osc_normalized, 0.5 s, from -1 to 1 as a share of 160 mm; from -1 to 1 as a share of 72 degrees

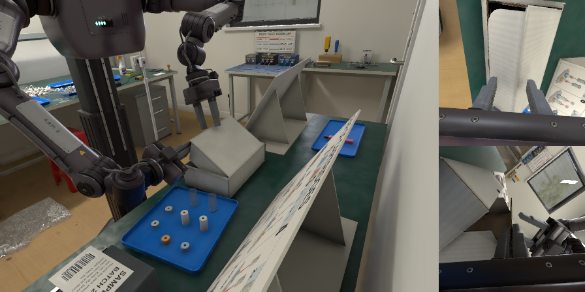R 479 -53 914, -10 99 0, -83 -9 55, 2. L 480 43 951, 37 -14 -92, 93 9 36, 45. Base. Camera 954 -471 1232, -58 67 -46, 78 63 -6

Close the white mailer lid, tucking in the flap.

[0.002, 0.004, -0.001, 0.002, -0.002, 0.001, 1.00, 0.016, -0.003, -0.044, 0.000, 0.000, 0.000, 0.19, 0.000, 0.000, 0.000]
